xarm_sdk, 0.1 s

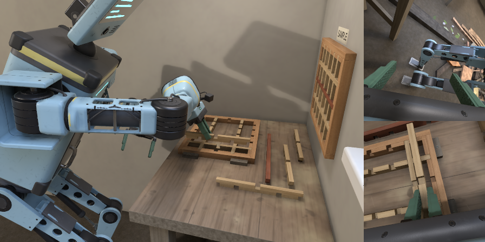R 544 31 852, 47 -17 -87, -33 -95 1, 13. L 247 146 729, -21 -67 -72, -91 -12 39, 110. Camera 436 -908 1300, 1 92 -38, 100 -2 -2
right.set_servo_cartesian([543.5, 31.1, 852.4, 179.2, -29.8, -18.6])
right.set_gripper_position(102)
left.set_servo_cartesian([246.7, 145.6, 729.4, 151.6, -35.6, -64.8])
left.set_gripper_position(850)

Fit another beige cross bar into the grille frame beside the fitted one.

right.set_servo_cartesian([563.8, 75.1, 846.1, 179.6, -30.1, -18.7])
right.set_gripper_position(1)
left.set_servo_cartesian([246.7, 145.8, 729.4, 151.5, -35.7, -64.8])
